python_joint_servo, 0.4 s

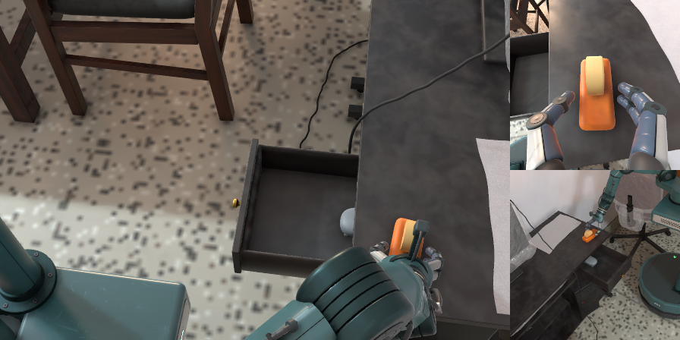R joints 17 -59 62 97 -61 -32 116, 465 347 150, 9 71 -70, 99 -13 0, 58, tips 0 -35 122, 10 37 123, -10 37 123. Torso joints 617. Camera 314 -127 1138, -10 51 -85, 99 14 -3
arm.servo_j([0.295, -1.030, 1.077, 1.701, -1.060, -0.566, 2.022])
arm.gripper.move(0.058)
arm.move_thumb(0.000, -0.035, 0.122)
arm.move_index(0.010, 0.037, 0.123)
arm.move_middle(-0.010, 0.037, 0.123)
torso.move(0.617)

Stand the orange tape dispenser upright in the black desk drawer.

arm.servo_j([0.247, -1.004, 1.155, 1.620, -1.028, -0.556, 2.012])
arm.gripper.move(0.052)
arm.move_thumb(0.000, -0.037, 0.122)
arm.move_index(0.010, 0.030, 0.123)
arm.move_middle(-0.010, 0.031, 0.123)
